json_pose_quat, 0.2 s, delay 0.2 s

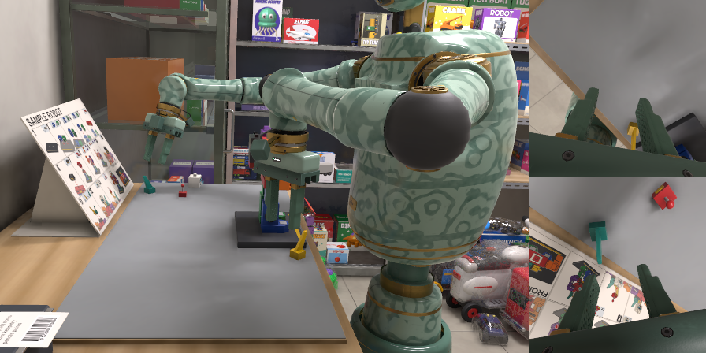R 648 -298 117, 23 30 -92, -84 54 -4, 44. L 341 249 142, 0 1 -100, 65 -76 -1, 44. Base. Camera 436 1020 416, -7 -97 -25, -100 6 5
{"right": {"position": [0.648, -0.298, 0.117], "rotation": [0.178, -0.476, 0.858, 0.077], "gripper": 0.044}, "left": {"position": [0.341, 0.249, 0.142], "rotation": [0.003, -0.938, -0.347, 0.000], "gripper": 0.044}, "base": [0.000, 0.000, 0.000]}

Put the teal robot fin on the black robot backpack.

{"right": {"position": [0.665, -0.315, 0.089], "rotation": [0.189, -0.415, 0.886, 0.090]}}
